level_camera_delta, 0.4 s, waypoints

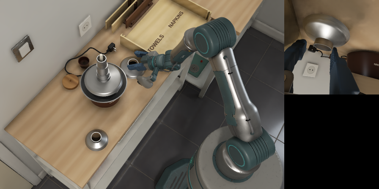R 23 1281 811, -72 65 25, -33 0 -94, 69. Base. Camera 1329, 5 89 46, 100 -6 0

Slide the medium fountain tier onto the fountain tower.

R500502501500500500460
